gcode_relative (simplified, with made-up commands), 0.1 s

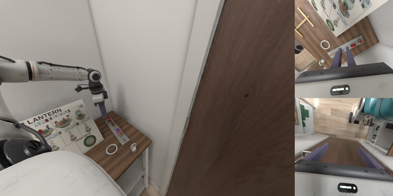R 295 -304 376, 0 0 -100, 0 100 0, 128. L 326 567 168, 0 0 -100, 47 88 0, 18. Base. Head 40 32. Camera 138 58 589, 65 55 -53, 64 -77 0

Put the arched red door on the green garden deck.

T2 G91 G1 X8.2 Y7.2 Z-0.2 A-0.1 B0.0 C-11.5 S18.2
